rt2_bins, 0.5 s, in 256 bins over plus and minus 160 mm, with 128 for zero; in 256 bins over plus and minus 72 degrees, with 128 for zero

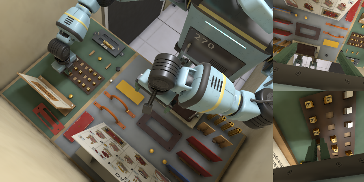R 484 -513 41, 1 1 -100, -100 2 -1, 10. L 459 -60 398, 0 0 -100, 0 -100 0, 110. Base. Camera 729 6 1115, -33 -16 -93, -62 78 9

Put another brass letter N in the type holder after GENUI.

0 75 127 147 127 131 128 255 128 128 128 128 128 128 0 128 128 128
